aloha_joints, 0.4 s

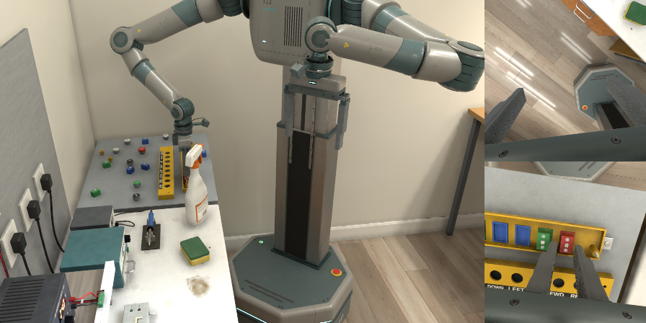R joints 55 56 -120 122 33 -58 -42, 300 -311 59, 0 0 -100, 75 66 0, 27. L joints 74 57 -66 123 88 -103 63, 502 305 443, 0 0 -100, 0 -100 0, 128. Torso joints 931. Base. Camera 1478 745 948, -73 -49 -48, -55 83 -1
[1.291, 0.998, -1.156, 2.139, 1.537, -1.800, 1.106, 1.00, 0.955, 0.983, -2.098, 2.121, 0.578, -1.005, -0.736, 0.21, 0.931, 0.000, 0.000, 0.000]

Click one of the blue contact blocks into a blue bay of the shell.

[1.291, 0.998, -1.156, 2.139, 1.537, -1.800, 1.106, 1.00, 1.004, 1.208, -2.081, 2.116, 0.679, -0.891, -0.734, 0.37, 0.931, 0.000, 0.000, 0.000]
